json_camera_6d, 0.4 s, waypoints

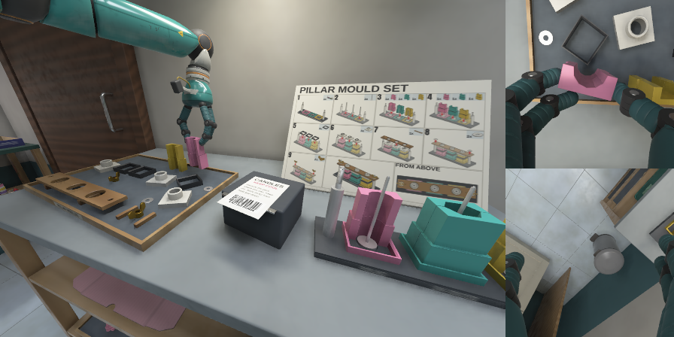R 400 -35 -163, 0 93 37, -42 -34 84, 126, tips 0 -75 146, 12 74 147, -12 74 147. L -161 -84 474, -10 98 17, -91 -16 38, 37, tips 0 28 145, 12 -33 147, -12 -18 145. Base. Head 40 22. Camera 223, 0 -93 -37
{"right": {"position": [0.400, -0.035, -0.163], "rotation": [-0.906, 0.158, -0.392, -0.423, -0.339, 0.841], "gripper": 0.126, "thumb": [0.000, -0.075, 0.146], "index": [0.012, 0.074, 0.147], "middle": [-0.012, 0.074, 0.147]}, "left": {"position": [-0.161, -0.084, 0.474], "rotation": [-0.403, 0.113, -0.908, -0.910, -0.157, 0.385], "gripper": 0.037, "thumb": [0.000, 0.028, 0.145], "index": [0.012, -0.033, 0.147], "middle": [-0.012, -0.018, 0.145]}, "base": [0.000, 0.000, 0.000], "head": [0.700, 0.382]}

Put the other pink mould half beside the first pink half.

{"right": {"position": [0.401, -0.035, -0.163], "rotation": [-0.906, 0.158, -0.392, -0.422, -0.339, 0.840], "gripper": 0.126, "thumb": [0.000, -0.075, 0.146], "index": [0.012, 0.074, 0.147], "middle": [-0.012, 0.074, 0.147]}, "left": {"position": [-0.112, -0.085, 0.377], "rotation": [-0.856, 0.085, -0.510, -0.514, -0.251, 0.820], "gripper": 0.022, "thumb": [0.000, 0.018, 0.143], "index": [0.012, -0.016, 0.144], "middle": [-0.012, -0.019, 0.145]}, "base": [0.000, 0.000, 0.000], "head": [0.699, 0.382]}
